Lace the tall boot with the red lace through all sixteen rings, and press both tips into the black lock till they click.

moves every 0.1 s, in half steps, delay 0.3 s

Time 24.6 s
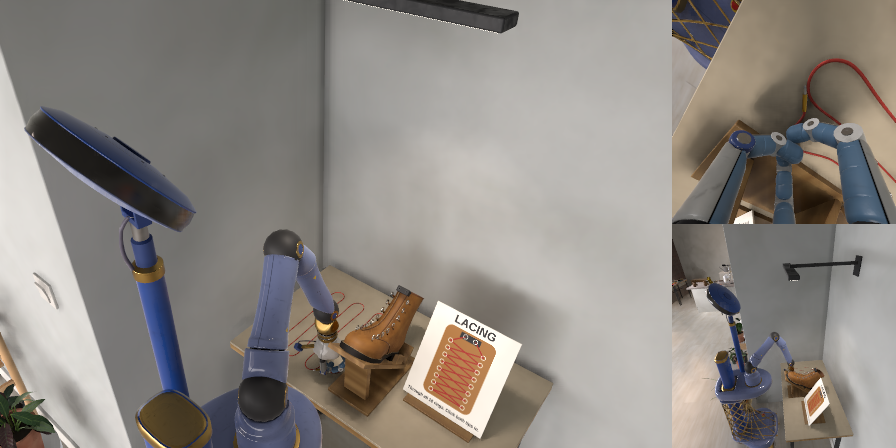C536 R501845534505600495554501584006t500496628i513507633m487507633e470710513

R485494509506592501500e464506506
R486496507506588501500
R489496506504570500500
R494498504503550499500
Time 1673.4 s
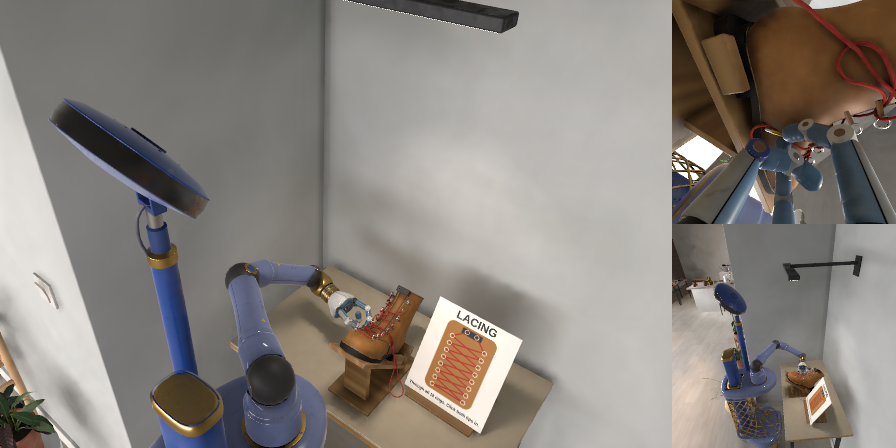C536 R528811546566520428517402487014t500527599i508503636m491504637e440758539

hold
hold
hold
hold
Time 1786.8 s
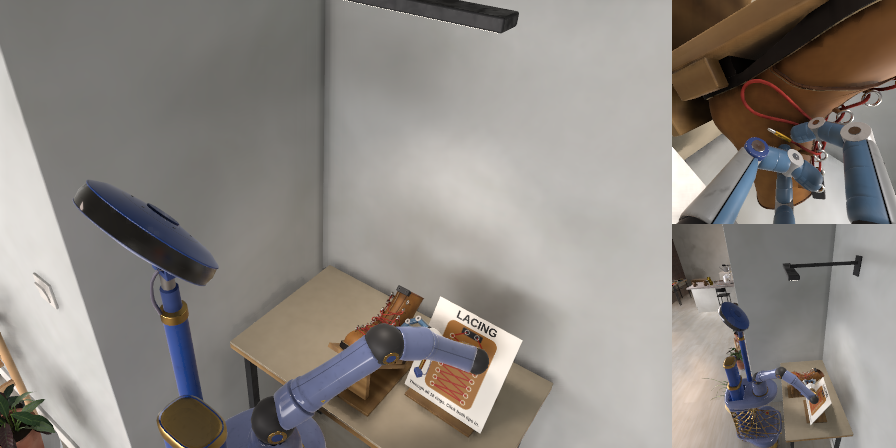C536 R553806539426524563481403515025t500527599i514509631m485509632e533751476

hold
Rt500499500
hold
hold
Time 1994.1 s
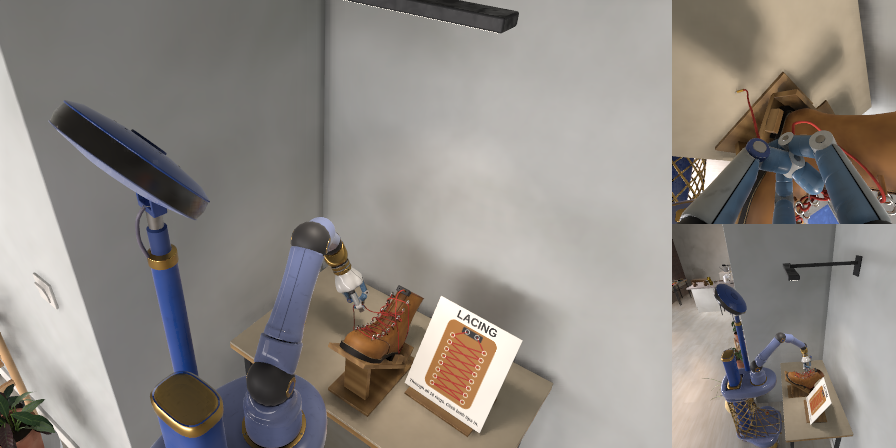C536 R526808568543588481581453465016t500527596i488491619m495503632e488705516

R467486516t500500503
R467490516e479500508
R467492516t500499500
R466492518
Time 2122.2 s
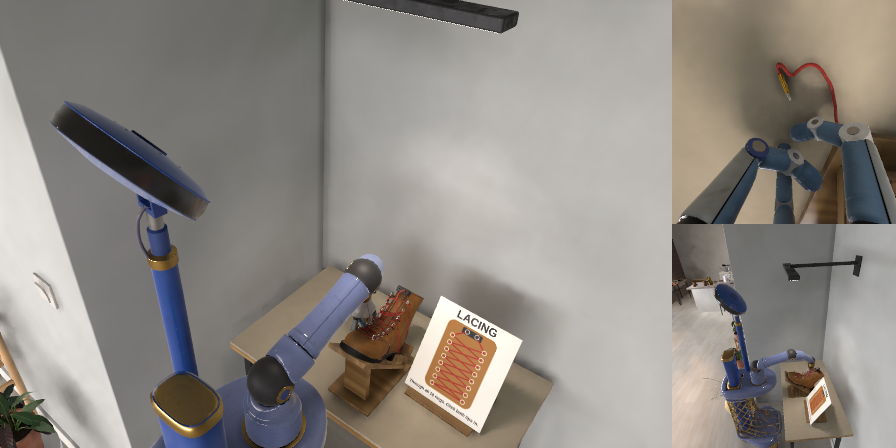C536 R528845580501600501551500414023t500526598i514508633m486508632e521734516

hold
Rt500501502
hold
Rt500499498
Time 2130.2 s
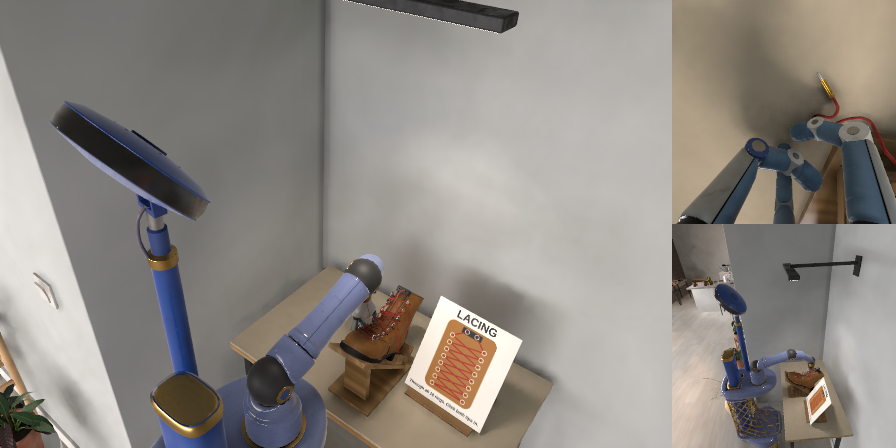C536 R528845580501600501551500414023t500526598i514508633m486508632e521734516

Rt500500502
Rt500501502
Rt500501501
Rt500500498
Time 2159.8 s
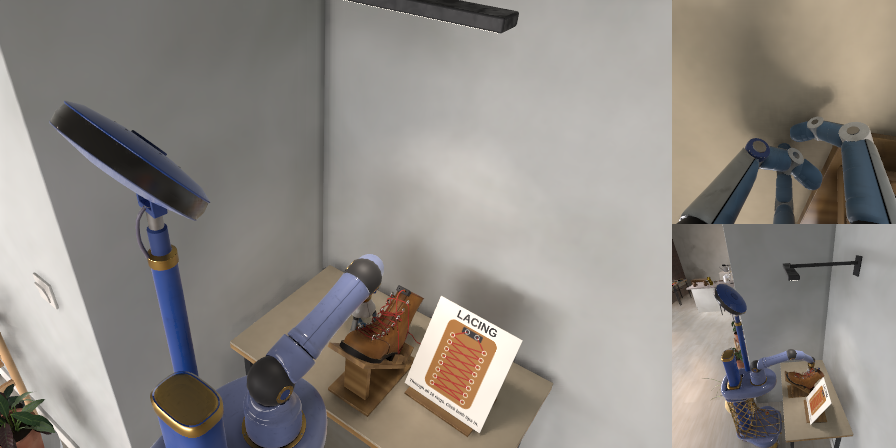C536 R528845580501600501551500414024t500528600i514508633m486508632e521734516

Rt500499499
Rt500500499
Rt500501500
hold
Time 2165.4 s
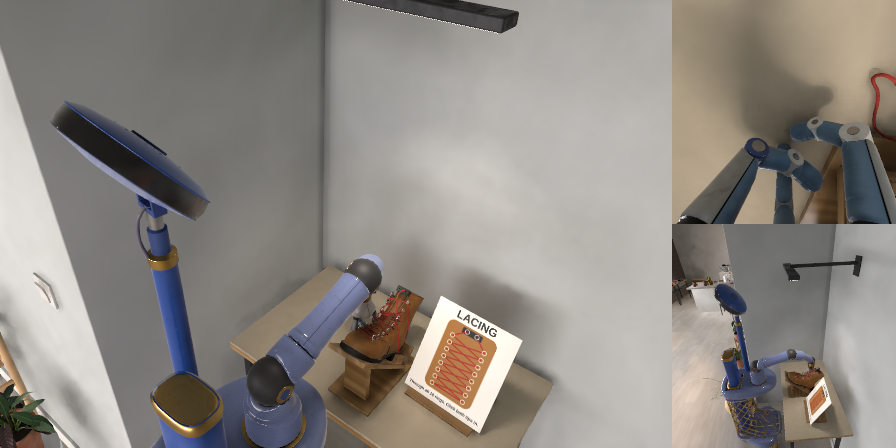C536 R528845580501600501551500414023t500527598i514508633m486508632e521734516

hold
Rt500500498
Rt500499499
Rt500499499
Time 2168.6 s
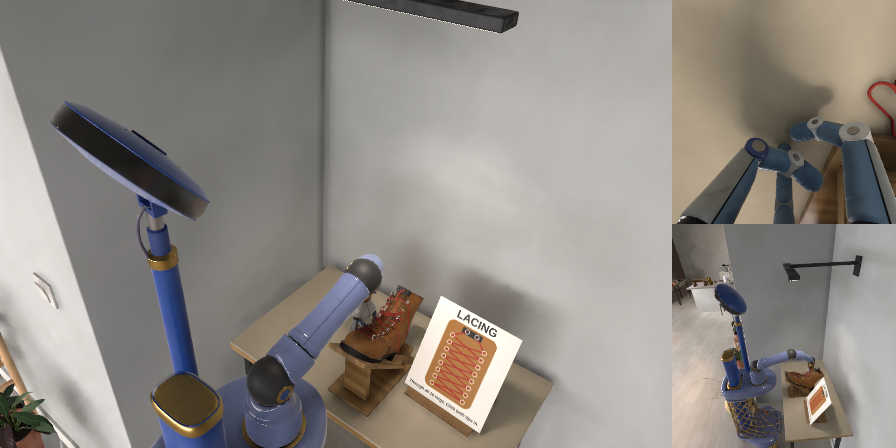C536 R528845580501600501551500414023t500527598i514508633m486508632e521734516

Rt500499498
hold
Rt500500499
hold
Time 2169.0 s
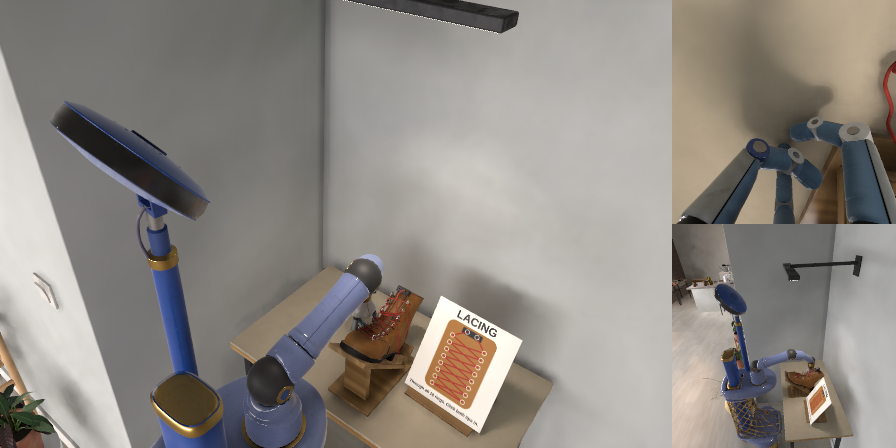C536 R528845580501600501551500414023t500527598i514508633m486508632e521734516

Rt500501500
Rt500500501
Rt500500502
Rt500500502
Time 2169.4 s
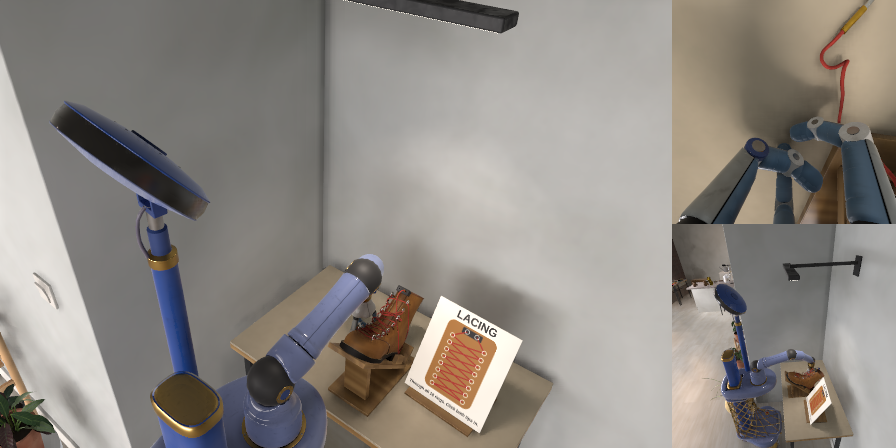C536 R528845580501600501551500414023t500527598i514508633m486508632e521734516

hold
Rt500500498
Rt500499498
hold
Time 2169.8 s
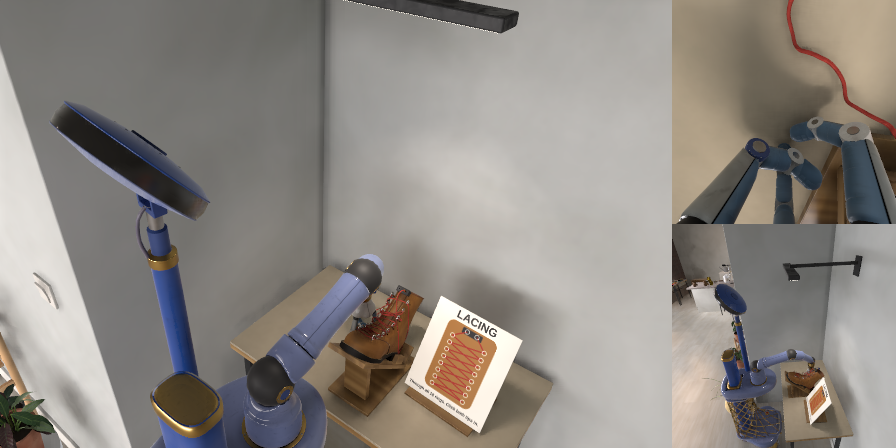C536 R528845580501600501551500414023t500527600i514508633m486508632e521734516

hold
hold
Rt500501500
Rt500501501
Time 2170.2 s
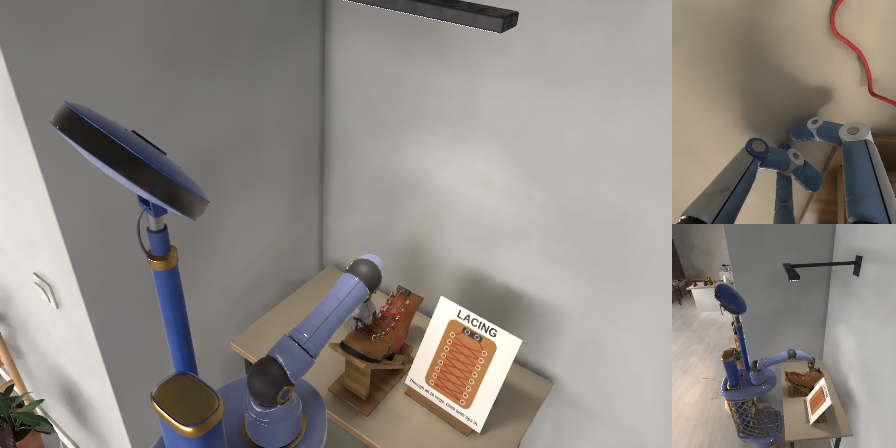C536 R528845580501600501551500414023t500526598i514508633m486508632e521734516

hold
Rt500501502
hold
Rt500499498
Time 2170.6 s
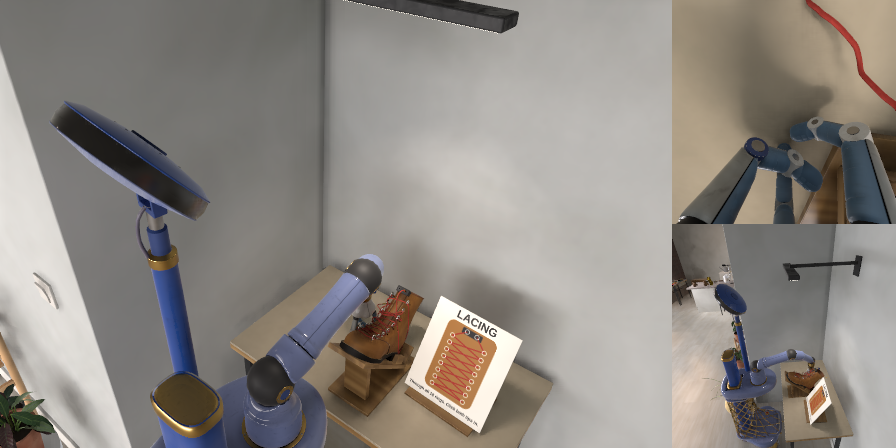C536 R528845580501600501551500414023t500527598i514508633m486508632e521734516

Rt500499499
Rt500499499
Rt500500499
Rt500500499
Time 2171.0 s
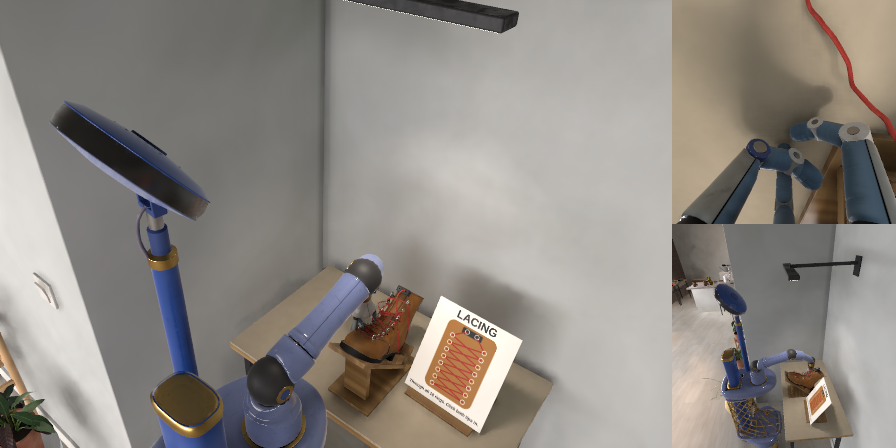C536 R528845580501600501551500414023t500527598i514508633m486508632e521734516

Rt500501500
Rt500500501
Rt500500502
Rt500500502
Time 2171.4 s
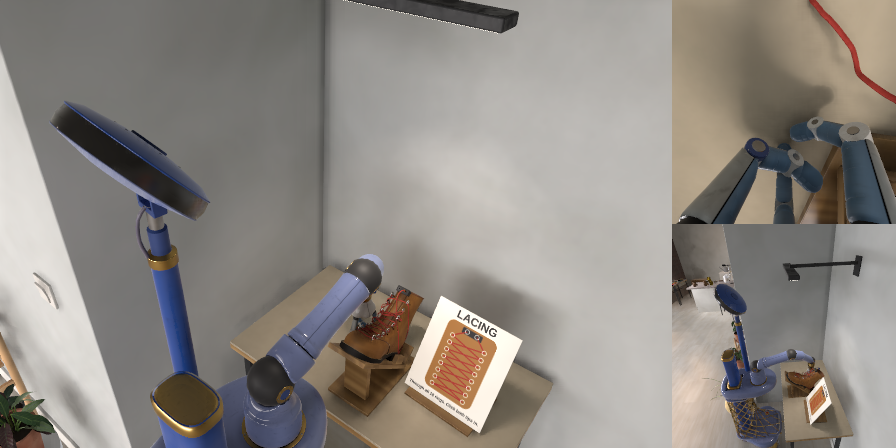C536 R528845580501600501551500414023t500527597i514508633m486508632e521734516

hold
Rt500500498
Rt500499498
hold
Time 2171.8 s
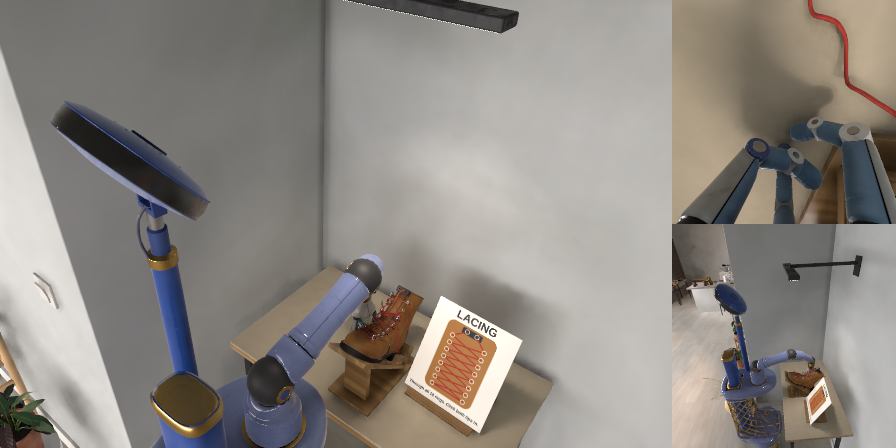C536 R528845580501600501551500414023t500527600i514508633m486508632e521734516

hold
hold
Rt500501500
Rt500501501
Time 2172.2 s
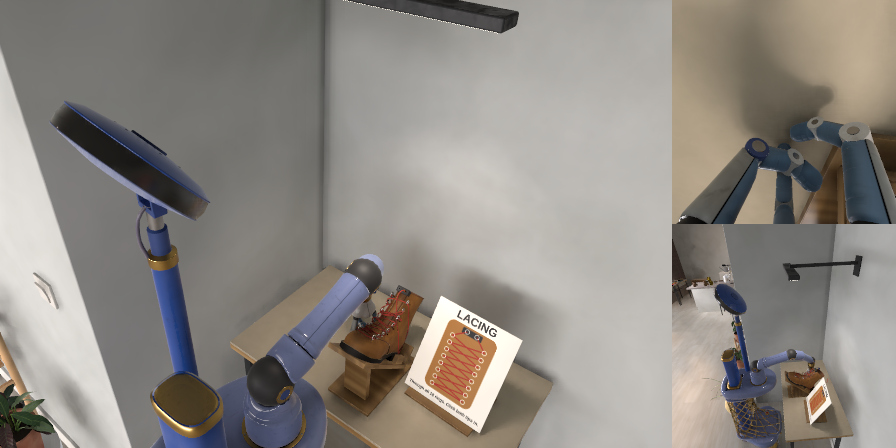C536 R528845580501600501551500414023t500526598i514508633m486508632e521734516

hold
Rt500501502
hold
Rt500499498
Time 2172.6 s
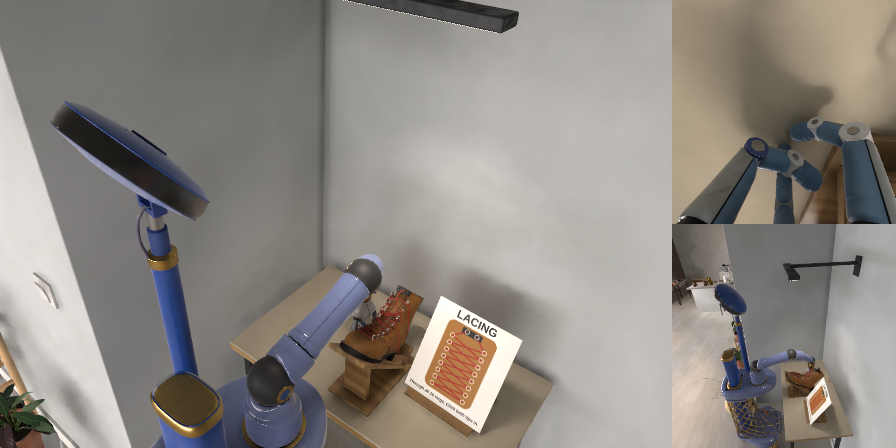C536 R528845580501600501551500414023t500527599i514508633m486508632e521734516

Rt500499499
Rt500499499
Rt500500499
Rt500500499
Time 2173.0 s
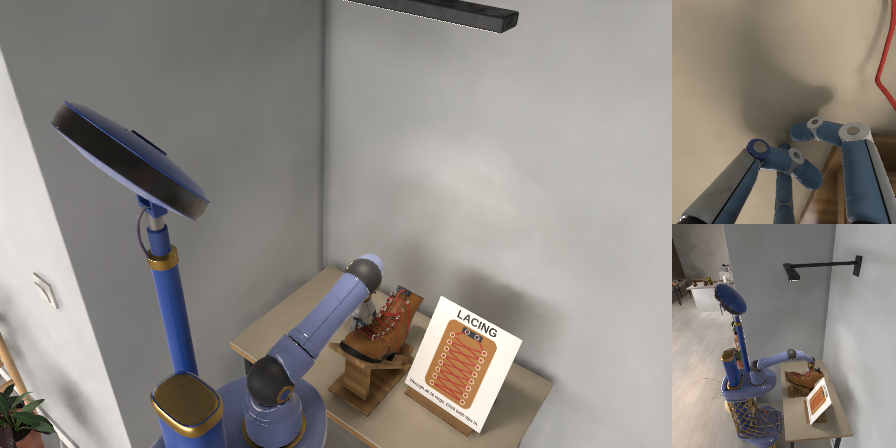C536 R528845580501600501551500414023t500527598i514508633m486508632e521734516

Rt500501500
Rt500500501
Rt500500502
Rt500500502
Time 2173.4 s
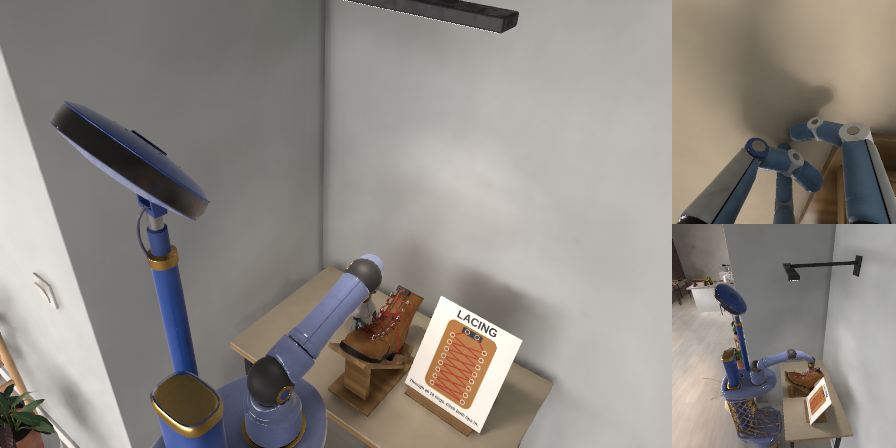C536 R528845580501600501551500414023t500527598i514508633m486508632e521734516

hold
Rt500500498
Rt500499498
hold
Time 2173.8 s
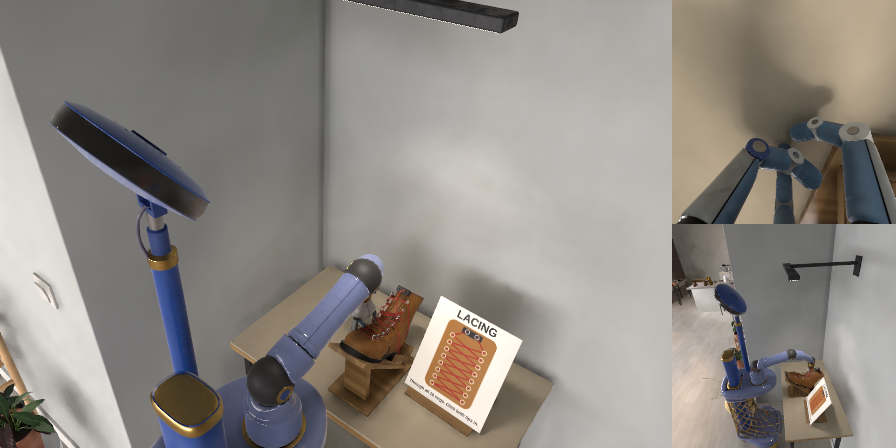C536 R528845580501600501551500414023t500527600i514508633m486508632e521734516

Rt500500499
hold
Rt500501500
Rt500500501
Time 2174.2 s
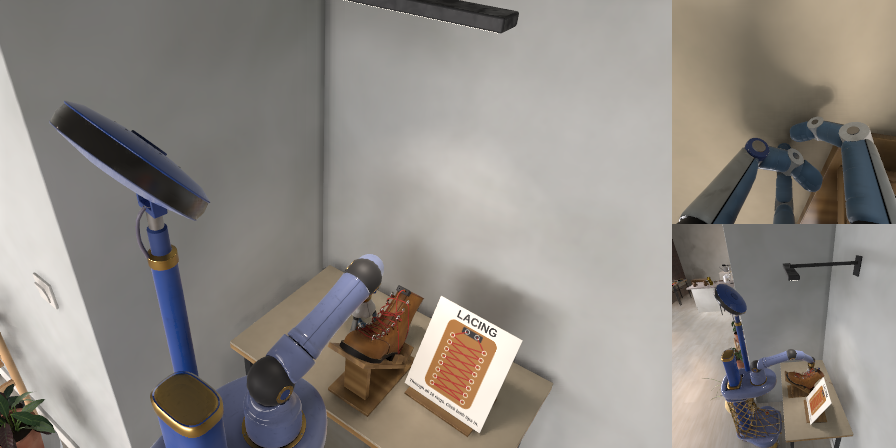C536 R528845580501600501551500414023t500527598i514508633m486508632e521734516

Rt500500502
Rt500500502
hold
Rt500500498
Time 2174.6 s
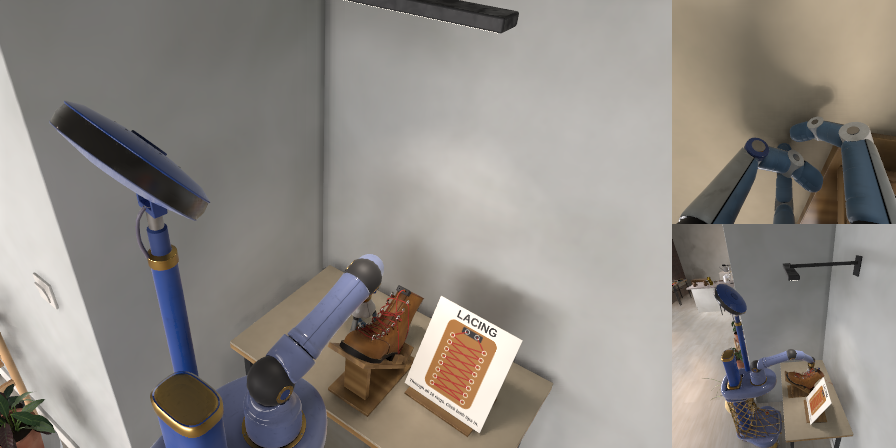C536 R528845580501600501551500414023t500527599i514508633m486508632e521734516

Rt500499498
hold
hold
hold
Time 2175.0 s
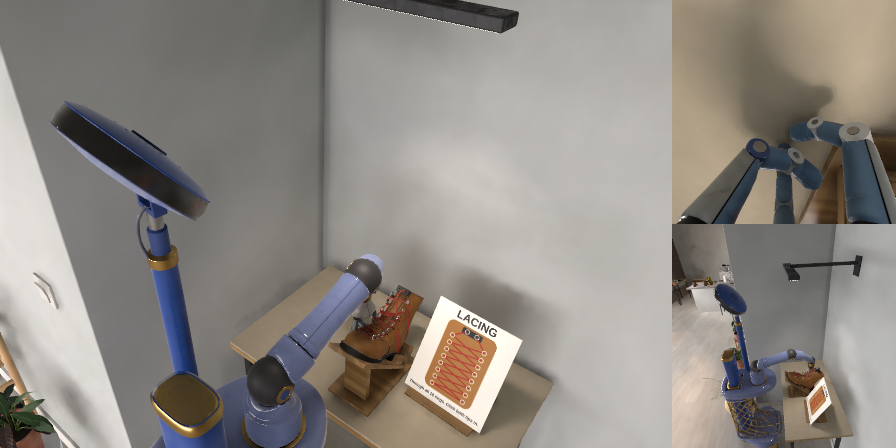C536 R528845580501600501551500414023t500527598i514508633m486508632e521734516

Rt500501500
Rt500501501
hold
R501486503t500501502
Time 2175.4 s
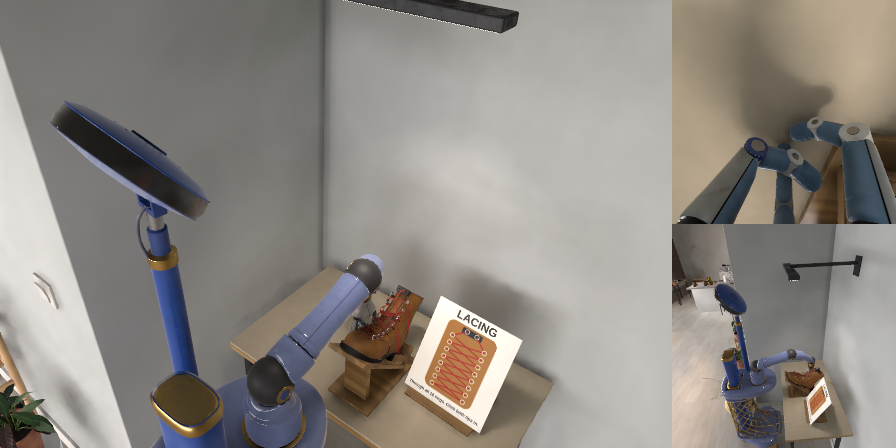C536 R528845580501600501551500414023t500526598i514508633m486508632e521734516

R503468508
R507458510500500496500t500499498
R509458509499500488500t500499499
R510462507499500478500t500499499
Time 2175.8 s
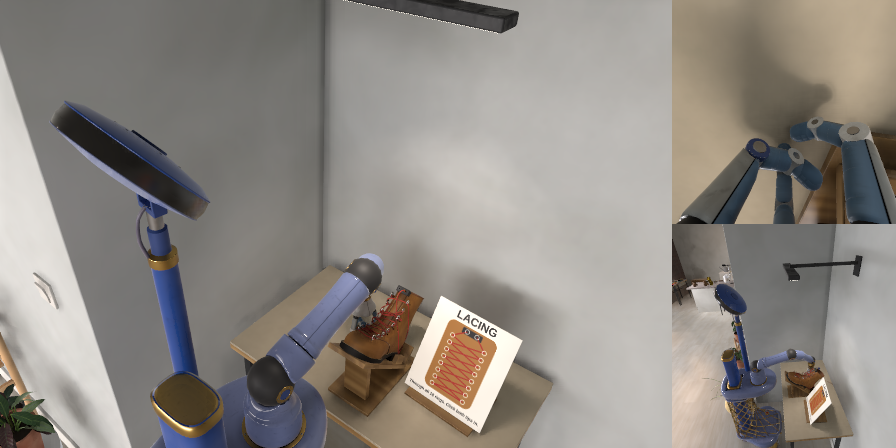C536 R528841582501600501551500414024t500528600i514508633m486508632e521732515

R512468508497498468500t500500499
R512472508497498463500t500500499
R513474506498498462500t500501500
R515474505498498460500t500500501
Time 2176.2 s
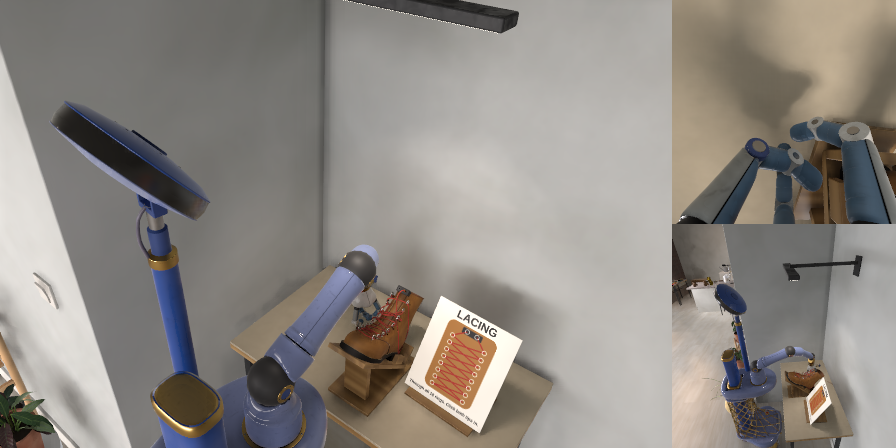C536 R531834583519598500551490414023t500527598i514508633m486508632e514726517

R515474505497500459500t500500502
R517474506497500459500t500500502
R517478506496498461500e439498529
R521480503496498461500t500500498e444504527
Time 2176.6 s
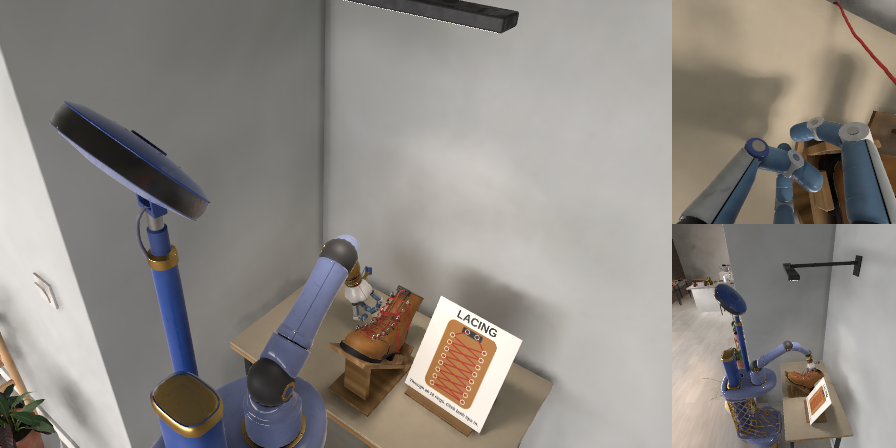C536 R535829584542591499547477415023t500527598i514508633m486508632e502721522

R524480504498498462500t500499498
R531482503498498466500
R539482502499498469500
R544484500498500471500
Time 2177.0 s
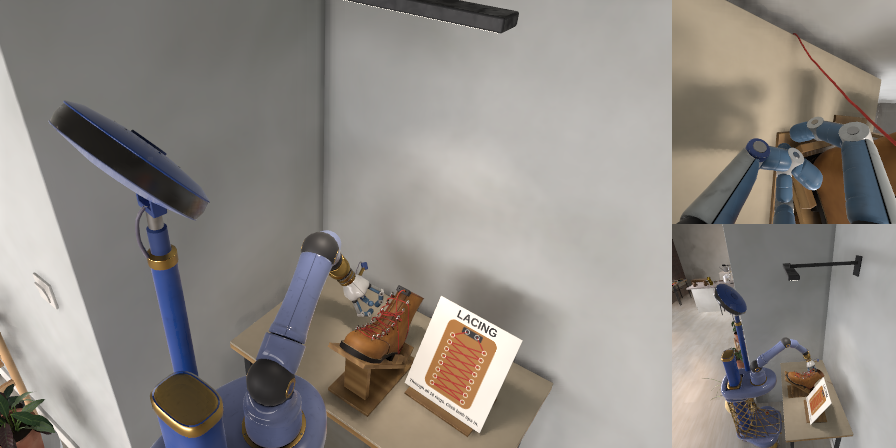C536 R540823585567574497539462416023t500527598i514508633m486508632e492722527

R544486500497500472500t500501500
R542488499498498475500t500501501
R538490499499498478500
R525494498498500484500t500501502
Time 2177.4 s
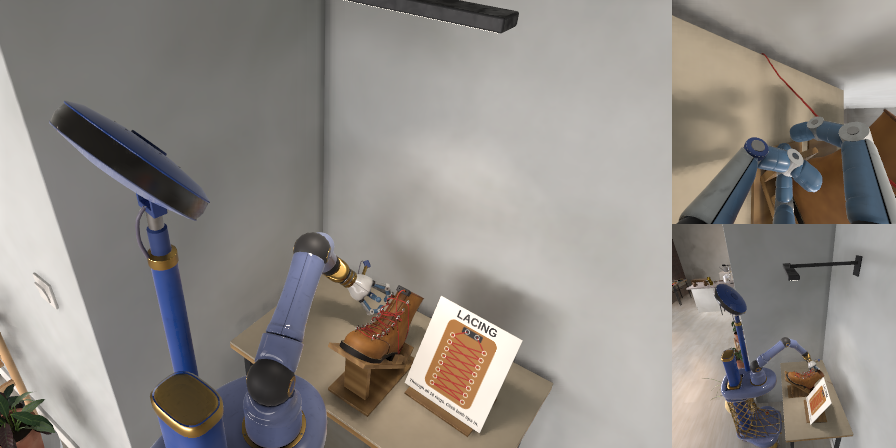C536 R549820585579561496531454417023t500526598i514508633m486508632e488725530

hold
R502498501t500499498
Rt500499499
Rt500498502i496498501m503498501
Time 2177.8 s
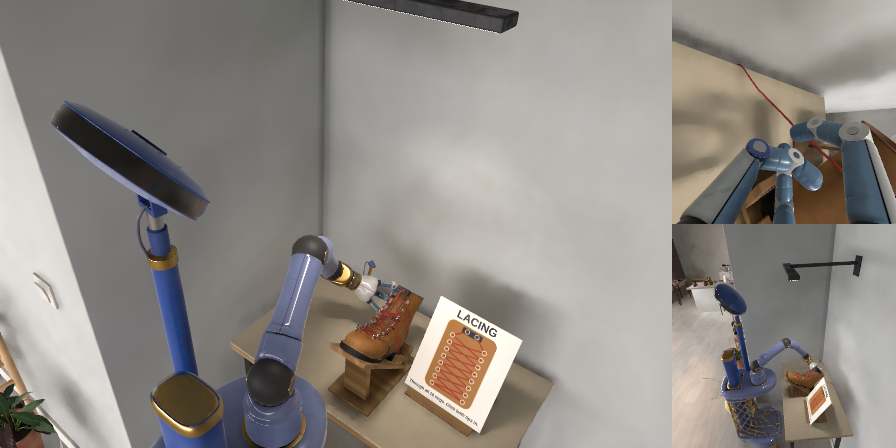C536 R555818585585552496526450417024t500528600i514508633m486508632e487728532

Rt500495513i504502503m496502503
Rt500495513i505503503m495503503
Rt500494513i506504504m494504504
Rt500493511i504503503
Rt500493511m497501503
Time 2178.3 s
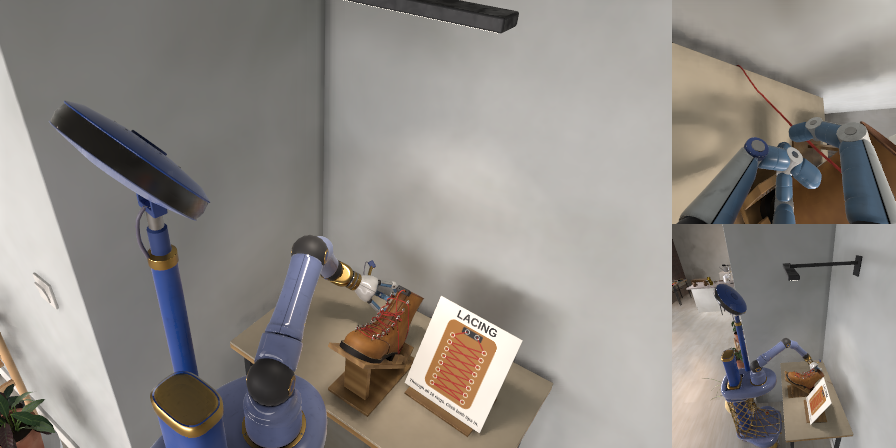C536 R555818585586552496526450417022t500524605i514508634m486508634e487728532

Rt500492510i503501502m498501502
Rt500492509i502501502m498501502
Rt500492508i502501502m498501502
Rt500491508i502501502m498501502
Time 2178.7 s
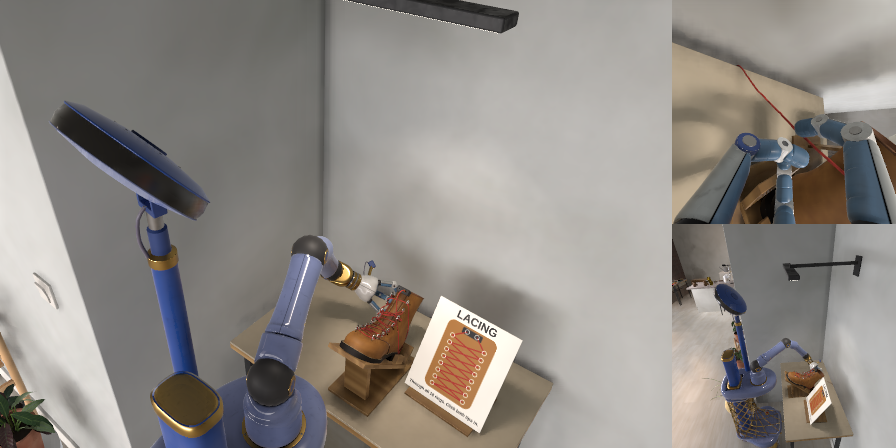C536 R555818585586552496526450417024t500515621i519511638m480511638e487728532

Rt500492506i502501502m498501502
Rt500495502i502501502m498501502
Rt500495501i502501502m498501502
Rt500498502i502501502m498501502
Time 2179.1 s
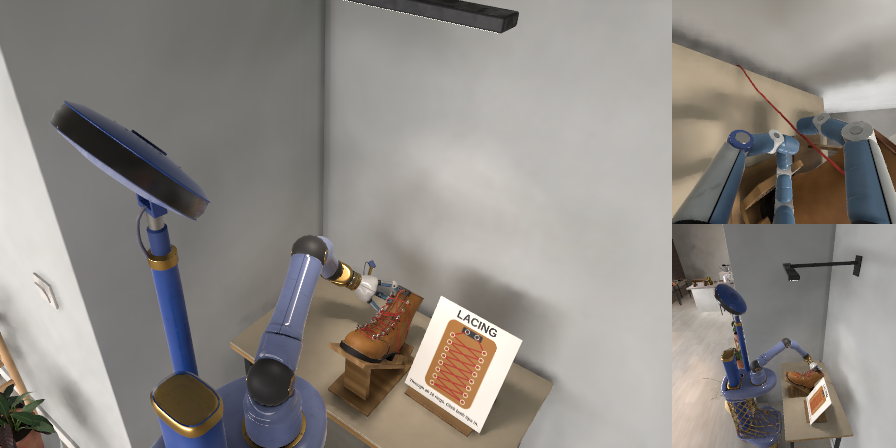C536 R555818585586552496526450417021t500506630i522512640m479512640e487728532

Rt500495501i502501502m498502502
Rt500495501i502501502m497502502
Rt500495501i502501502
Rt500494502i502501502m497501502
Rt500492504i502501502m498501502
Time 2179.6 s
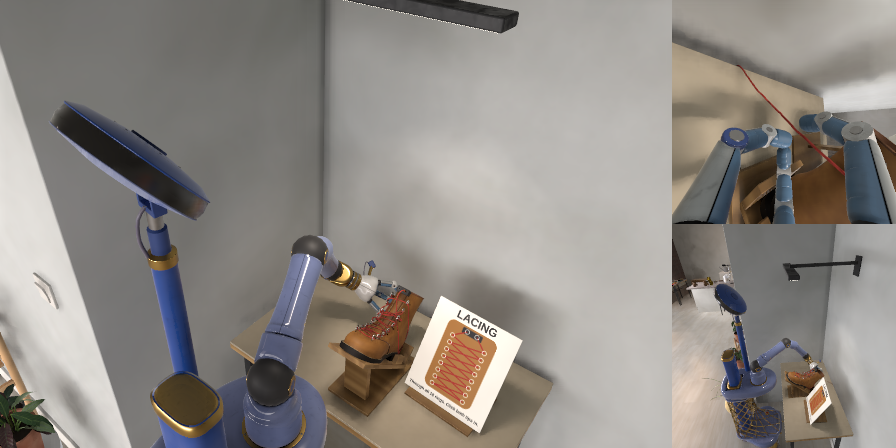C536 R555818585585552496526450417024t500498633i525514643m475515643e487728532

Rt500490506i503502502m498501502
Rt500488506m498501501
Rt500487506
Rt500487505
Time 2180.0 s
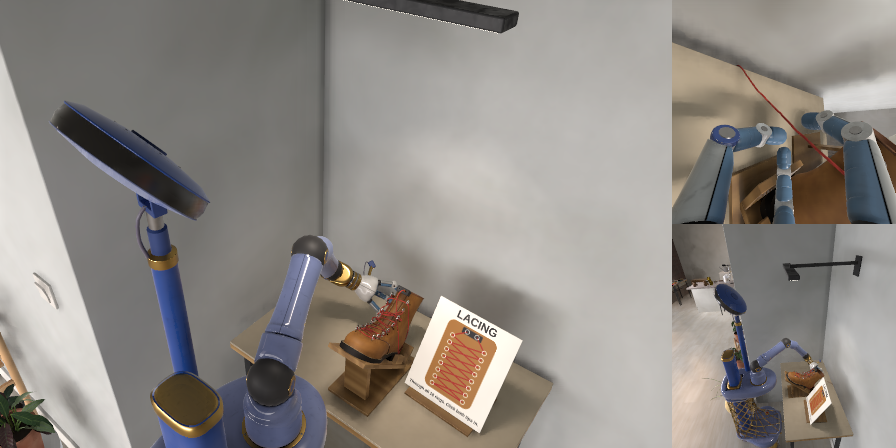C536 R555818585586552496526450417032t500491636i528516646m472516645e487728532

Rt500486505
Rt500486504
Rt500487503
Rt500489501
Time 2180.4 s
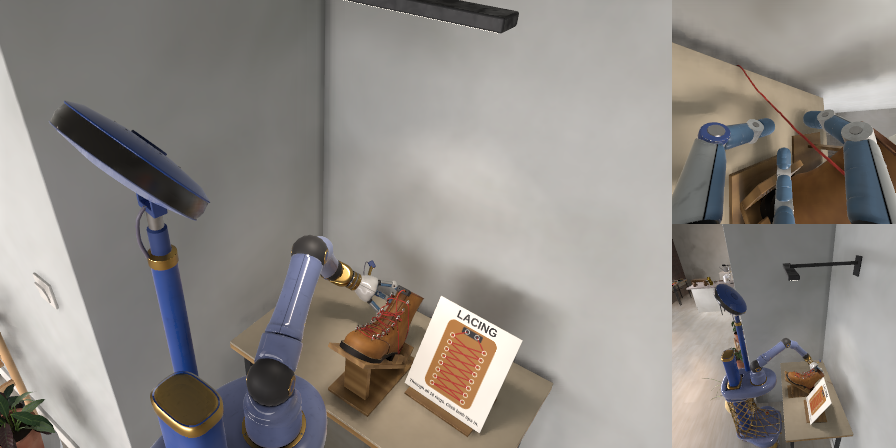C536 R555818585585552496526450417045t500476644i529517647m471517646e487728532

R509504500t500491500
R521512498t500493500
R529516498
R531518499t500498500
